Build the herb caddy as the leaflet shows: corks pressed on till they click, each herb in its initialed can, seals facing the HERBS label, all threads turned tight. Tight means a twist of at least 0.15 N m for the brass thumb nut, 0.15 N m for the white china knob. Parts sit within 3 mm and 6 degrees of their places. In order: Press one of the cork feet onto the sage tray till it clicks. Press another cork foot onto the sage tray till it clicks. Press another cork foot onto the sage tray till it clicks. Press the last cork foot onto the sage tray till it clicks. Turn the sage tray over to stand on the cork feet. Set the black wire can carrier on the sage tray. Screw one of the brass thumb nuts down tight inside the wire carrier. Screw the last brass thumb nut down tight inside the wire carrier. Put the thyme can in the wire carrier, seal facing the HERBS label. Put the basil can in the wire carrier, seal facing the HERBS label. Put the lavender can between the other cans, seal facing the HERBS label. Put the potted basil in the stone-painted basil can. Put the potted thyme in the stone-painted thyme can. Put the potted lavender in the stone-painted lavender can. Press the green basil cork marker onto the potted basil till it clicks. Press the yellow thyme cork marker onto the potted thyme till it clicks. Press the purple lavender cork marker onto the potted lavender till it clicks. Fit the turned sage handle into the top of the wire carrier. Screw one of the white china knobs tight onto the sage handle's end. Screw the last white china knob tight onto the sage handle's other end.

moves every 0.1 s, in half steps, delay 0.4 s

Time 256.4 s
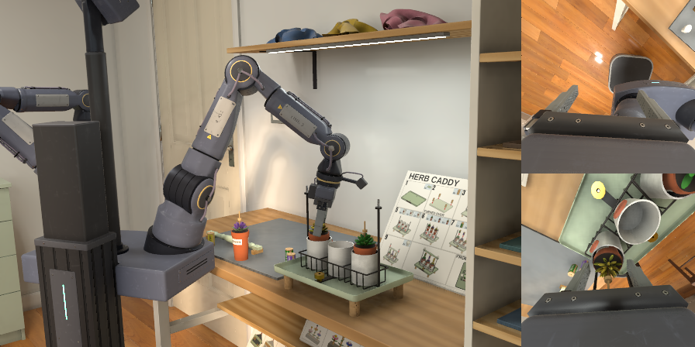C510 R532603617480598504480500402068e486499636 L353572704500600500592500462110e299509648

R498472498
hold
hold
hold
R500496500 L500494500
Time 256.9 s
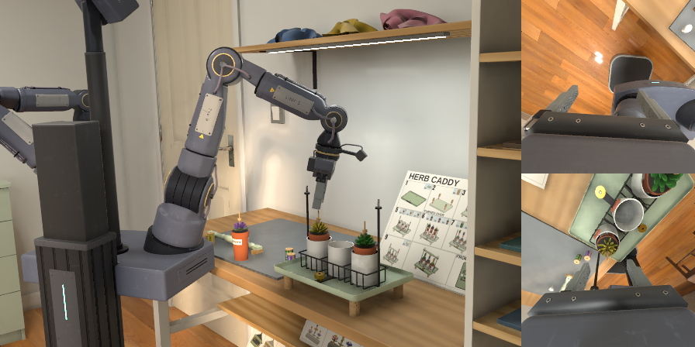C510 R532586617480598504480500402068e476493626 L353572703500600500592500462110e299509648

R500482500e500482502 L500482500e500482500
R498464500e500464500 L500466498e500464500
R498454500e500454498 L498454498e500456500
R498454498e500458498 L498454500e500458500
R500458498e500458502 L500460500e500458500
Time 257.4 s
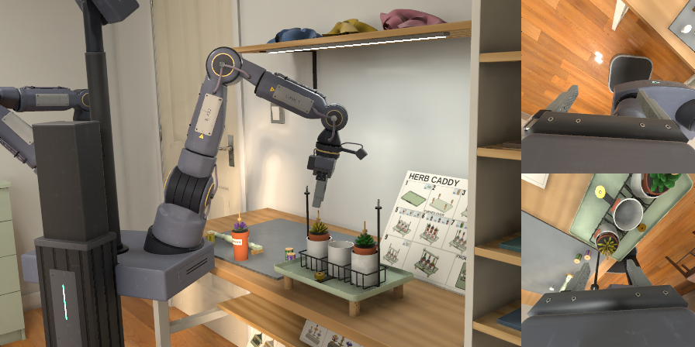C510 R532585618480598504480500402068e475493625 L353571704500600500592500462110e299509648

R500474500e503470504 L500474500e500468500
hold
hold
L498500498
hold
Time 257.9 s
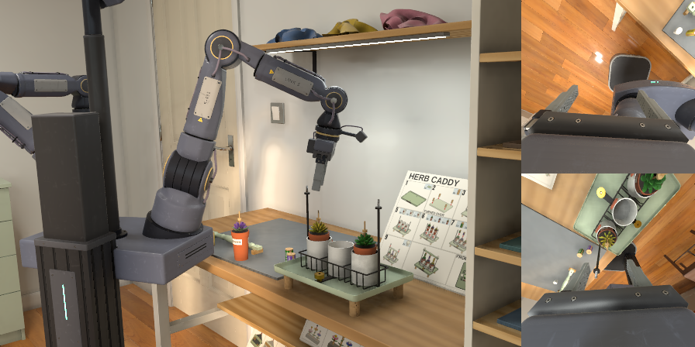C510 R532573617480598504480500402068e475482625 L353560703500600500592500462110e299499648

hold
R486488512500500500506e483494511
R470480527500500498500e465490532
R445488551499498496500
R426502568499498494500
